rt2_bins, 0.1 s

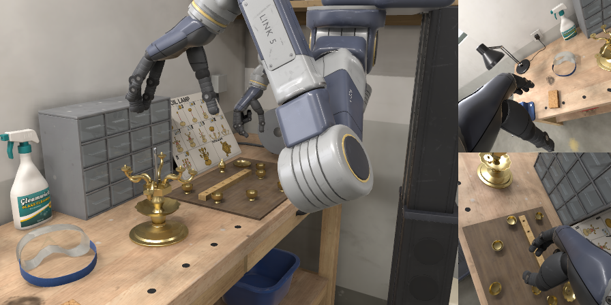R 364 -334 211, -31 0 -95, 88 38 -29, 36, tips 15 22 125, 24 72 126, 6 72 125, -10 40 66, -21 39 59. L 321 372 414, 0 0 -100, -100 0 0, 96, tips 15 12 123, 21 -106 124, 4 -106 125, -13 -107 122, -28 -104 102. Base. Camera 47 1016 536, 27 -92 -28, -96 -28 0

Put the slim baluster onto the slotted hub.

0 121 110 123 127 121 115 159 128 128 128 128 128 128 128 128 128 128 128 128 128 128 128 128 128 128 128 128 128 0 128 128 128 128 128 128 128 128 128 128 128 128 128 128 128 128 128 128
